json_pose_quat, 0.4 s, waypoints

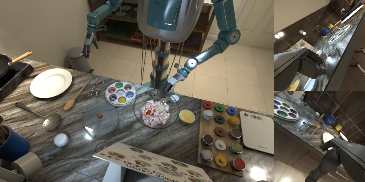R 382 -405 103, 0 0 -100, 100 0 0, 96, tips 15 -12 123, 21 106 124, 4 106 125. L 423 190 26, 41 -15 -90, -85 31 -43, 2, tips 16 -36 124, 28 -52 124, 8 -55 126. Base. Camera 1050 316 796, -55 -30 -78, -47 88 -1
{"right": {"position": [0.382, -0.405, 0.103], "rotation": [0.000, 0.707, 0.707, 0.000], "gripper": 0.096, "thumb": [0.015, -0.012, 0.123], "index": [0.021, 0.106, 0.124], "middle": [0.004, 0.106, 0.125]}, "left": {"position": [0.423, 0.190, 0.026], "rotation": [0.127, -0.560, 0.798, -0.182], "gripper": 0.002, "thumb": [0.016, -0.036, 0.124], "index": [0.028, -0.052, 0.124], "middle": [0.008, -0.055, 0.126]}, "base": [0.000, 0.000, 0.000]}

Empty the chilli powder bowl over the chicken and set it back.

{"left": {"gripper": 0.021, "thumb": [0.016, -0.027, 0.124], "index": [0.028, -0.064, 0.124], "middle": [0.008, -0.066, 0.125]}}
